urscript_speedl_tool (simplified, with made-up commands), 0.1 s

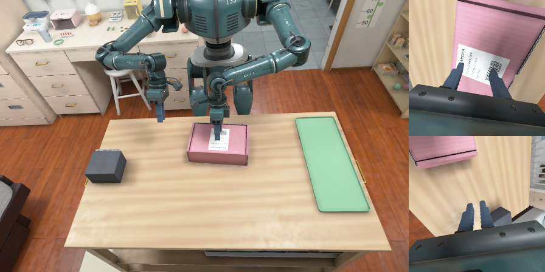R -228 688 661, -6 90 -42, -11 -43 -90, 14. L -12 761 632, -3 95 -30, 12 30 94, 54. Base. Camera 867, -7 77 63, 100 9 0

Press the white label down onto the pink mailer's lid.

right: speedl(in_tool([0.001, 0.000, 0.004, 0.00, 0.00, 0.00]), a=5)
right: rq_move(130)
left: speedl(in_tool([-0.058, -0.038, -0.154, -0.01, 0.02, 0.08]), a=5)
left: rq_move(38)
set_base([0.000, 0.000, 0.00])
